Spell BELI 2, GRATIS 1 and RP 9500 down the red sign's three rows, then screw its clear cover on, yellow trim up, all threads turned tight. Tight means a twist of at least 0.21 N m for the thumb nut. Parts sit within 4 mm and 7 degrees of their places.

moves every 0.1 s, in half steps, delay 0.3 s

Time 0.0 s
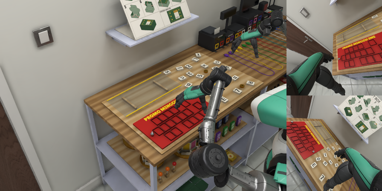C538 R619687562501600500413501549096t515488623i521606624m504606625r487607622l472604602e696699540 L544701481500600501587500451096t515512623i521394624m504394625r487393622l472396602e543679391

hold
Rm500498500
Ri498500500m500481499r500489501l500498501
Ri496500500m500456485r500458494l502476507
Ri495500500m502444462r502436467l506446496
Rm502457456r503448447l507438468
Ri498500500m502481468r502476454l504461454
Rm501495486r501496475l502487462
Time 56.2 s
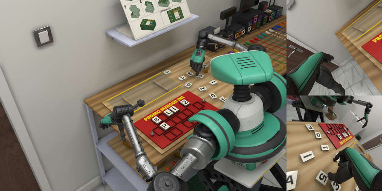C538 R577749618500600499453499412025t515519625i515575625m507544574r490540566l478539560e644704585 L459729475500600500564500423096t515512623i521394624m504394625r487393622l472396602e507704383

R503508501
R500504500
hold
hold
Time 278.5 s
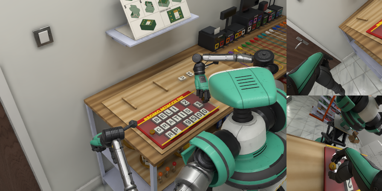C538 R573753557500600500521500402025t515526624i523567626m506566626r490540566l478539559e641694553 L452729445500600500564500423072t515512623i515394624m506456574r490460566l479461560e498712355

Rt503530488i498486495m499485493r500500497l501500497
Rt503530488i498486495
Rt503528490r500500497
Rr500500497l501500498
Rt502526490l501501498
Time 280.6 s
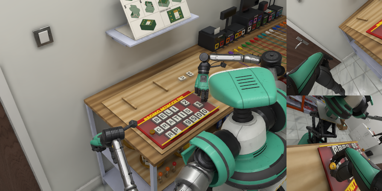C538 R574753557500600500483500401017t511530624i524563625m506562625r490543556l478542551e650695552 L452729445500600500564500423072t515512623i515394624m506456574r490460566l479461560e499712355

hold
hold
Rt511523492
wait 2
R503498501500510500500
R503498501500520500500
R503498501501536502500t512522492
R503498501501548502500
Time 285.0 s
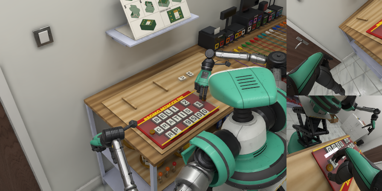C538 R574747557500600500460500408041t515519624i524574626m506575625r490540566l479539560e657695549 L452729445500600500564500423072t515512623i515394624m506456574r490460566l479461560e499712355

R500522500500486500500t500502500i500497500m500498500r500500501l501500500
R502524499500494500500t500506499i500496499m500497499r499500500
R502518499t501514497i500492498m500493498r500500498l500501498
R500508500500498500500t500502500i500498500m500499500r500500499l500500499
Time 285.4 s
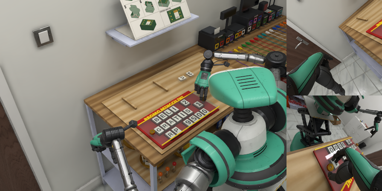C538 R574750557500600500468500405033t515523624i523571625m506572625r490540565l479539559e654695550 L452729445500600500564500423072t515512623i515394624m506456574r490460566l479461560e499712355

R500504500t500496501i500503501m500501501r500500501l500500501
Rt499493502l500500501
Rr500500501l500500501
R500498500t500502500i500497500m500498500
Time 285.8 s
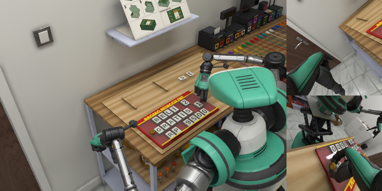C538 R574753557500600500469500405028t515526624i524568625m506570625r490540565l479539559e654696551 L452729446500600500564500423072t515512623i515394624m506456574r490460566l479461560e499712355

Rt500507500i500495500m500495500
Ri500495500
Rt500505500i500495500m500495500
Rt500500499i500495500m500495500
Ri500495500m500495500
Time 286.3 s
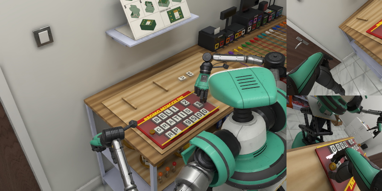C538 R574753557500600500469500405027t515526625i524568625m506568625r490540566l478539560e654696551 L452729445500600500564500423072t515512623i515394624m506456574r490460566l479461560e499712355

Rt500508498i499496499m500497499
Rt502525492i498490496m500491495r500500498l501500498
Rt505539484i497483493m499485492r500500497
Rt506542480i497480492m499482491l501500497
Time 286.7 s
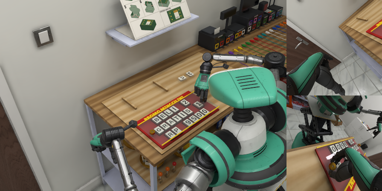C538 R574753557500600500469500405023t515526624i524564626m506564626r490540566l478539560e654696551 L452729445500600500564500423072t515512623i515394624m506456574r490460566l479461560e499712355

Ri497479491r500500497l501500497
Rm500481491r500500497
Rl500500498
Rr500500497l500500498
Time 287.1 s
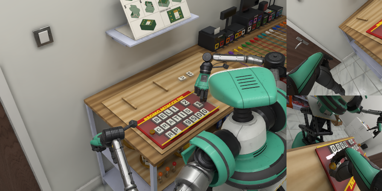C538 R574753557500600500469500405018t515530624i523564625m506564625r490540563l479539557e654696551 L452729446500600500564500423072t515512623i515394624m506456574r490460566l479461560e499712355

hold
R502498499500502500500r500501497l500501498
R502498499500508500500t507534485i498483494m498485493r500501497l500501498
R502498499500518500500t507533486l500501498
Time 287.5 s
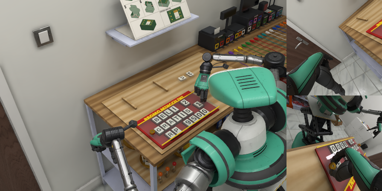C538 R573753557500600500469500405018t513530624i523563625m508563624r490540560l479539554e654696551 L452729446500600500564500423072t515512623i515394624m506456574r490460566l479461560e499712355

R502498499500530500500t508536483i497481493m498483492r500501498
R502498499500540500500t510540480i496480492m498481491l500501499
R502498499498538501500r499502499e533502487
R500498500498530501500t514540480m497480490l500501499
